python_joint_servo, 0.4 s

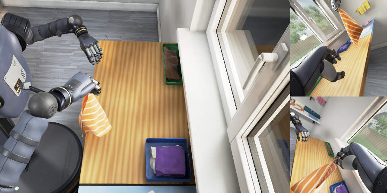R joints 105 69 -71 127 109 -51 7, 421 -121 1128, 22 35 -91, 47 78 42, 0, tips 18 49 123, 21 61 125, 4 49 125, -12 52 120, -28 52 109. L joints -23 39 31 131 105 -66 -50, 367 247 884, 32 -50 -81, -44 68 -59, 38, tips 14 -20 124, 21 -74 125, -1 -73 127, -13 -74 122, -28 -76 109. Torso joints 592. Base. Camera 577 -668 1846, 4 59 -80, 100 0 5
right.servo_j([1.836, 1.197, -1.236, 2.208, 1.909, -0.893, 0.116])
right.gripper.move(0.000)
right.move_thumb(0.018, 0.049, 0.123)
right.move_index(0.021, 0.061, 0.125)
right.move_middle(0.004, 0.049, 0.125)
right.move_ring(-0.012, 0.052, 0.120)
right.move_little(-0.028, 0.052, 0.109)
left.servo_j([-0.398, 0.679, 0.543, 2.279, 1.840, -1.146, -0.867])
left.gripper.move(0.038)
left.move_thumb(0.014, -0.020, 0.124)
left.move_index(0.021, -0.074, 0.125)
left.move_middle(-0.001, -0.073, 0.127)
left.move_ring(-0.013, -0.074, 0.122)
left.move_little(-0.028, -0.076, 0.109)
torso.move(0.592)
base.move(0.000, 0.000, 0.000)

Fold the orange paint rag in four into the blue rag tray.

right.move_thumb(0.017, 0.063, 0.117)
right.move_index(0.020, 0.052, 0.122)
right.move_middle(0.005, 0.044, 0.123)
left.gripper.move(0.039)
left.move_thumb(0.014, -0.020, 0.125)
left.move_middle(-0.002, -0.074, 0.127)
left.move_ring(-0.012, -0.074, 0.122)
